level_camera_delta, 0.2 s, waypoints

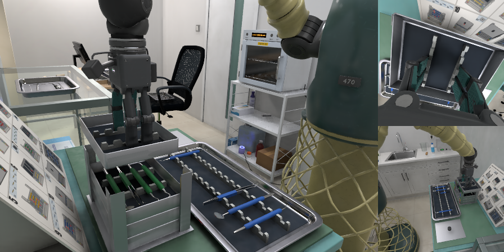R -108 190 478, 0 100 1, -53 -1 85, 66. Camera 375, 1 35 94, 100 -3 0

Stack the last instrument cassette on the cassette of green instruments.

R515504476499500500492
